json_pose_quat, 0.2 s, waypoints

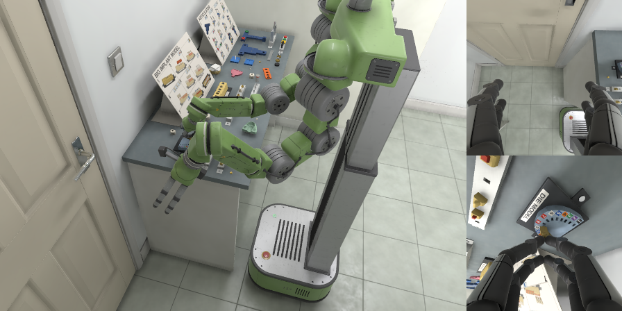R 577 -21 69, 33 -38 -87, 76 65 0, 0, tips 19 -6 147, 18 9 147, -18 6 147, -18 -8 147. L 443 460 298, 46 0 -89, 0 -100 0, 126, tips 18 74 147, 18 -74 147, -18 -74 147, -18 74 147. Base. Camera 134 1037 1085, 16 -68 -71, -97 -26 3
{"right": {"position": [0.577, -0.021, 0.069], "rotation": [0.235, 0.403, 0.878, -0.108], "gripper": 0.000, "thumb": [0.019, -0.006, 0.147], "index": [0.018, 0.009, 0.147], "middle": [-0.018, 0.006, 0.147], "ring": [-0.018, -0.008, 0.147]}, "left": {"position": [0.443, 0.460, 0.298], "rotation": [0.001, 0.971, -0.001, 0.237], "gripper": 0.126, "thumb": [0.018, 0.074, 0.147], "index": [0.018, -0.074, 0.147], "middle": [-0.018, -0.074, 0.147], "ring": [-0.018, 0.074, 0.147]}, "base": [0.000, 0.000, 0.000]}

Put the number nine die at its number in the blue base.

{"right": {"position": [0.578, -0.022, 0.064], "thumb": [0.019, -0.003, 0.146], "index": [0.018, 0.005, 0.145], "middle": [-0.018, 0.001, 0.145], "ring": [-0.018, -0.004, 0.145]}}
